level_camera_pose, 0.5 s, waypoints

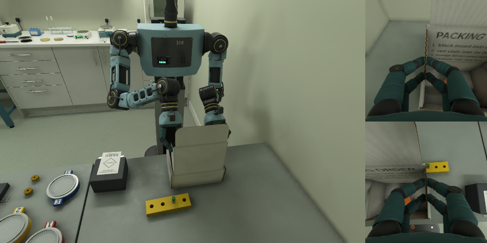R -20 489 484, 10 81 -58, -99 0 -17, 0, tips 18 -6 130, 19 6 130, -19 7 131, -19 -5 130. L 167 509 533, 19 57 -80, -97 1 -23, 0, tips 18 5 130, 19 -7 130, -19 -7 131, -19 5 130. Base. Camera 1469, 2 60 80, 100 -4 0
R495622371510581442401500483000t500500500i500500500m500500500r500500500 L542627383519557420403501477000t500500500i500500500m500500500r500500500 B500500500

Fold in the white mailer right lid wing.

R493631381516545412401502483000t500527482i500461465m500460465r500538467 L540636391523513403403498477000t500472480i500538467m500540465r500463468
